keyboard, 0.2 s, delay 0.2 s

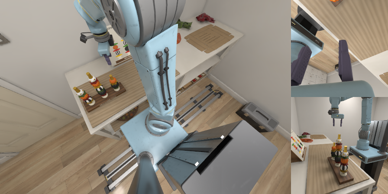R -192 355 435, 0 100 0, -16 0 99, 50. Camera 700, 0 89 46, 100 0 0

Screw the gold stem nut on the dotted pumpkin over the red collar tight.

> d23 r2 w10 e3
